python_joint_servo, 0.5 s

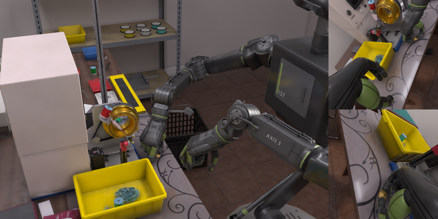R joints 52 46 -61 99 65 -58 0, 510 -159 0, -1 -2 -100, 70 71 -2, 9, tips 18 30 107, 18 63 108, 6 44 65, -10 42 58, -21 41 53. L joints 88 47 -85 118 68 -65 41, 459 91 141, -1 0 -100, -81 58 0, 42, tips 15 -19 125, 24 -76 126, 6 -76 126, -10 -40 66, -21 -39 60. Torso joints 314. Camera 826 804 811, -29 -81 -52, -94 34 0
right.servo_j([0.916, 0.804, -1.066, 1.728, 1.129, -1.014, 0.005])
right.gripper.move(0.009)
right.move_thumb(0.018, 0.030, 0.107)
right.move_index(0.018, 0.063, 0.108)
right.move_middle(0.006, 0.044, 0.065)
right.move_ring(-0.010, 0.042, 0.058)
right.move_little(-0.021, 0.041, 0.053)
left.servo_j([1.538, 0.813, -1.475, 2.068, 1.185, -1.132, 0.713])
left.gripper.move(0.042)
left.move_thumb(0.015, -0.019, 0.125)
left.move_index(0.024, -0.076, 0.126)
left.move_middle(0.006, -0.076, 0.126)
left.move_ring(-0.010, -0.040, 0.066)
left.move_little(-0.021, -0.039, 0.060)
torso.move(0.314)

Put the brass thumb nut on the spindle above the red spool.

right.servo_j([0.941, 0.823, -1.042, 1.777, 1.127, -1.054, 0.067])
right.gripper.move(0.007)
right.move_thumb(0.018, 0.030, 0.106)
right.move_index(0.019, 0.059, 0.107)
right.move_middle(0.006, 0.044, 0.067)
right.move_ring(-0.010, 0.042, 0.059)
right.move_little(-0.021, 0.041, 0.054)
left.servo_j([1.538, 0.813, -1.475, 2.069, 1.184, -1.133, 0.714])
left.move_thumb(0.015, -0.018, 0.125)
left.move_ring(-0.010, -0.040, 0.065)
